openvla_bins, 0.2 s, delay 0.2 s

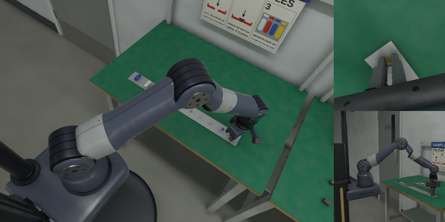R 280 111 945, -7 55 83, -82 45 -36, 11. Base. Camera 849, 7 -54 -84

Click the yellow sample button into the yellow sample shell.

113 112 124 128 125 124 21 128 128 128
